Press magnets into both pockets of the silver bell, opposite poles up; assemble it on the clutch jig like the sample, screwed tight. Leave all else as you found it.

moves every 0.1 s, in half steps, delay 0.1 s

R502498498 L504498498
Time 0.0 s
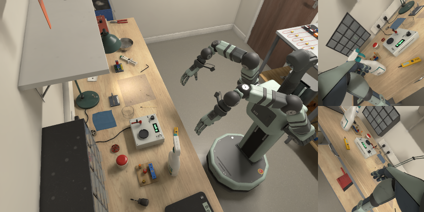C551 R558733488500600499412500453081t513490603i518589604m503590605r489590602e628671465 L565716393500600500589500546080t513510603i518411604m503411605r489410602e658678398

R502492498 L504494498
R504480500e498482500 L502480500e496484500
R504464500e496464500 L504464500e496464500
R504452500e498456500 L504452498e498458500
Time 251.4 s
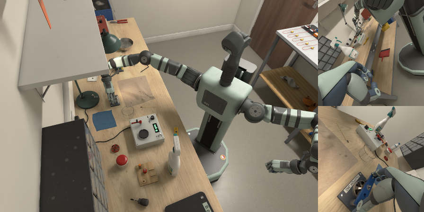C551 R431763479500600500532500405081t512485601i517591603m504593603r490591601e488703508 L650745347500600500594500465006t514474590i515447592m505464563r491466556e703700389

Ri500501499
hold
Rt501501500
hold
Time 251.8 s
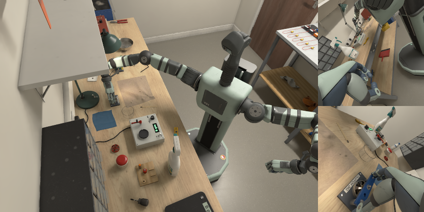C551 R431763479500600500532500405081t512485601i517590604m503593604r490593601e488703508 L650745348500600500594500465006t514474590i515447592m505464563r491466556e703700389

hold
R502498500
R502480498
R504460497
R508448485
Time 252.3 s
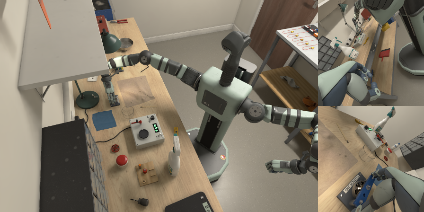C551 R431762479500600500532500405081t513486601i517590604m503593604r490593601e488702508 L650745348500600500594500465006t514474590i515447592m505464563r491466556e703700389

R514446471
R511462477
R505484491498500498500
hold
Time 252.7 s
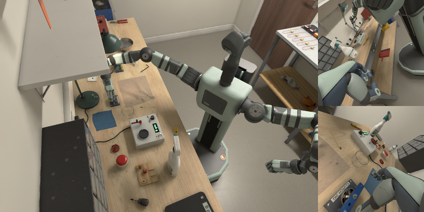C551 R433752474500600500532500405081t513486601i517590604m503593604r490593601e489696507 L650745347500600500594500465006t514474590i515447592m505464563r491466556e703700389

hold
hold
hold
hold
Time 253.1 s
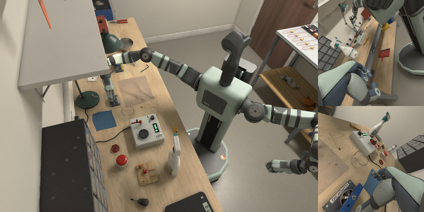C551 R433751474501600499532499405081t513486601i517590604m503593604r490593601e489697507 L650745348500600500594500465006t514474590i515447592m505464563r491466556e703700389

R502500502i499502499m500491501r500496501
Rt500502501i498501499m500467494r499477500
Rt499503502i496500500m501451475r501448484
Rt500503502m502456464r502447462
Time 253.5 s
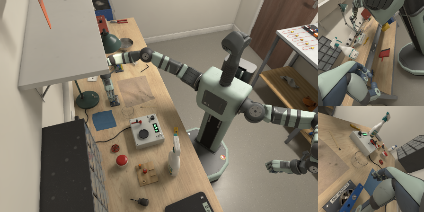C551 R433752474501600499532499405081t513486601i516589604m503581604r490586602e489697507 L650745347500600500594500465006t514474590i515447592m505464563r491466556e703700389

Rm502476466r501466457
Ri499500500r500490472
Rr501498490
Rm500499497r501500495
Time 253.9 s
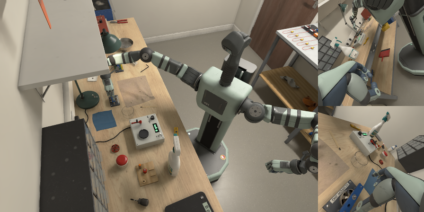C551 R433752474501600499532499405062t513489603i513589604m505537565r491534560e489697507 L650745347500600500594500465006t514474590i515447592m505464563r491466556e703700389

R508496485500502502500t500503501i500497501
R523488446502506502500t500506501i500494501m500500499
R534480416502508500500t500509501i500491501
R540480404500510500500t500511501i500490501
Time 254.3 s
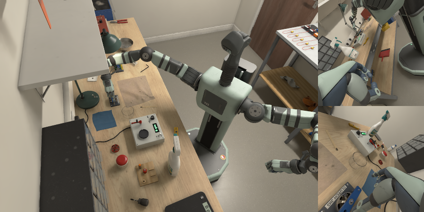C551 R434751469500600500530500405057t513492604i513586605m505536563r492534556e490692504 L650745348500600500594500465006t514474590i515447592m505464563r491466556e703700389

R540480404500510500500t500511500i500490500
R540480406500510500500t500511500i500490500
R540482406500510500500t500511500i500489500
R538482406500510500500t500511500i500489500
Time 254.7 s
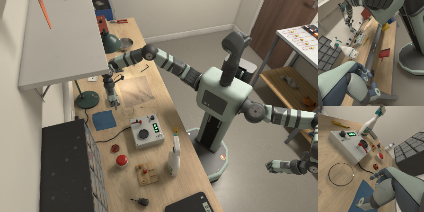C551 R443746448500600500522500403037t513505605i513573605m505537562r492534555e495679490 L650746347500600500594500465006t514474590i515447592m505464563r491466556e703700389

R538482406500510500500t500501500i500498500
R540486406500512502500t500505499i500495499m500500499r500500499
R542490406500512502500t500499500i500498500m501500500r499500500
R543494409498510500500t500503500i500496500m500500501
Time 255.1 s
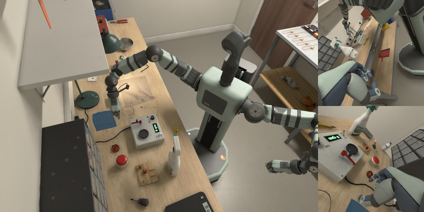C551 R451743426500600501514501401026t513512605i513565605m505537562r492534555e501671476 L650746347500600500594500465006t514474590i515447592m505464563r491466556e703700389

R545498409498510500500t499500500i500500501m500500501r500500501
R545500409500510500500t500506499i500495499m500500499r501500500
R545500409500510500500t500502500i500499500m500500499
R545500409498510500500t500502500i500497500
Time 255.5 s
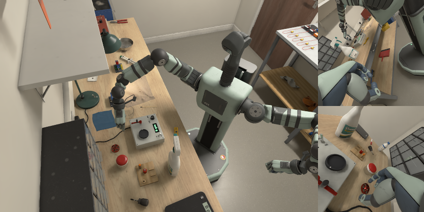C551 R460742405500600501506501400022t513515604i513562605m505537563r492534556e508668464 L650746347500600500594500465006t514474590i515447592m505464563r491466556e703700389

R547506411498508500500i500502500
R551512413m500500501
R552518416500502500500
R554522418
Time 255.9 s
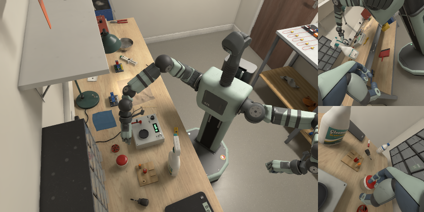C551 R470744385500600501501501400020t513517604i513561605m505537562r492534555e514669453 L650746347500600500594500465006t514474590i515447592m505464563r491466556e703700389

R556524420
R556524422
R551532426
R541548430
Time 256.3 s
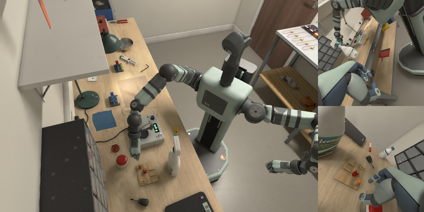C551 R482749366500600501500501400020t513517604i513562605m505537563r492534555e519673441 L650746347500600500594500465006t514474590i515447592m505464563r491466556e703700389

R529550445
R515528474
hold
hold
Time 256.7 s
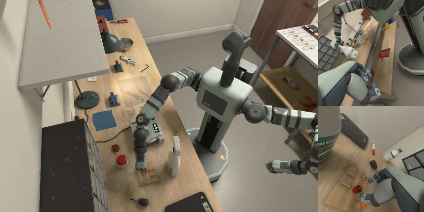C551 R489758354500600501500501400020t513517604i513562605m505537563r492534555e521682433 L650746347500600500594500465006t514474590i515447592m505464563r491466556e703700389

hold
hold
hold
R498500504
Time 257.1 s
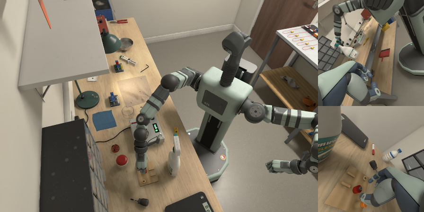C551 R489758354500600501500501400020t513517604i513562605m505537563r492534555e521681433 L651746347500600500594500465006t514474590i515447592m505464563r491466556e703700389

R497500506
hold
hold
hold
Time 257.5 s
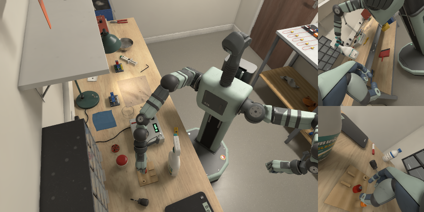C551 R489758354500600501500501400020t513517604i513562605m505537563r492534555e521681433 L650746347500600500594500465006t514474590i515447592m505464563r491466556e703700389

R502512504498500500500
R503526504
R504530502
R502526502
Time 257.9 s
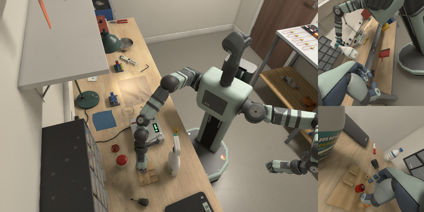C551 R489762354500600500500500400020t513517604i513562605m505537563r492534555e520682433 L650746347500600500594500465006t514474590i515447592m505464563r491466556e703700389

R502520504498500500500
R502516504
R500510504
R500502502
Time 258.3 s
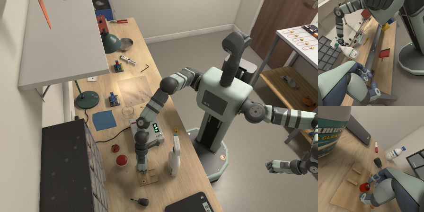C551 R489766355500600500500500400020t513517604i513562605m505537563r492534555e520685431 L650746347500600500594500465006t514474590i515447592m505464563r491466556e703700389

hold
Rt500501500
Rt500505500i500496500
hold
Rt500504500
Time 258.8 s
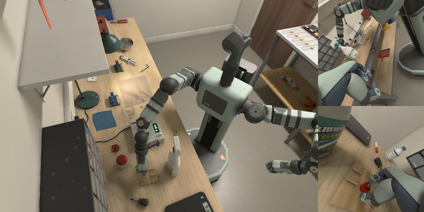C551 R489766354500600499500499400017t513519604i513560605m505537563r492534555e520685431 L650746347500600500594500465006t514474590i515447592m505464563r491466556e703700389

Rt500504500i500496500
Rt500504500
Ri500497500
Rt500504500i500496500
